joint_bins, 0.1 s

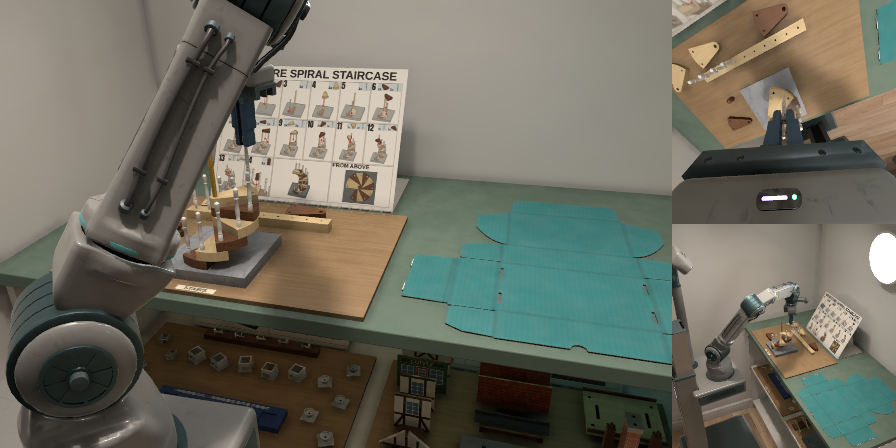R joints 52 34 78 94 -33 79 -127, 536 7 225, -1 1 -100, -39 -92 0, 6. Torso joints 471. Camera -319 -362 511, 87 22 -44, 23 -97 -3

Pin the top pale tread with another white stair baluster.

131 128 129 130 128 126 127 13 128
